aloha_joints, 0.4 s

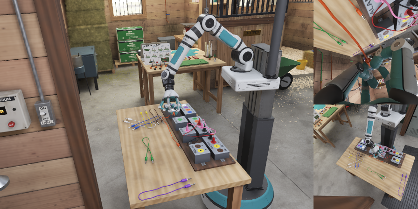R joints -12 44 102 -118 -48 38, 570 277 222, -5 65 -76, -24 73 64, 26, tips 0 28 99, 26 -8 108, 16 14 149, -9 9 145, -26 -8 108. Torso joints 882. Base. Camera 668 1577 891, 0 -91 -42, -100 3 -5
[-0.211, 0.762, 1.781, -2.066, -0.831, 0.665, 0.16, 0.000, 0.028, 0.099, 0.026, -0.008, 0.108, 0.016, 0.014, 0.149, -0.009, 0.009, 0.145, -0.026, -0.008, 0.108, 0.882, 0.000, 0.000, 0.000]

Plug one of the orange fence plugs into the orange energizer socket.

[-0.215, 0.595, 2.065, -1.761, -0.609, 0.577, 0.07, 0.000, 0.028, 0.099, 0.026, -0.008, 0.108, 0.007, 0.011, 0.146, 0.001, 0.009, 0.141, -0.026, -0.008, 0.108, 0.882, 0.000, 0.000, 0.000]
